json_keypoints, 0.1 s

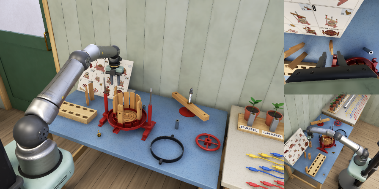R 748 60 164, 0 0 -100, 19 -98 0, 34. Base. Camera -348 -600 832, 79 33 -51, 40 -92 2
{"arm": {"points": [748.0, 60.3, 284.3, 742.5, 86.9, 164.3, 752.6, 33.9, 164.2]}, "base": [0.0, 0.0, 0.000]}

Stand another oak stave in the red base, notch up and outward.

{"arm": {"points": [747.9, 60.3, 275.3, 742.5, 86.9, 155.3, 752.5, 33.9, 155.2]}, "base": [0.0, -0.1, 0.000]}
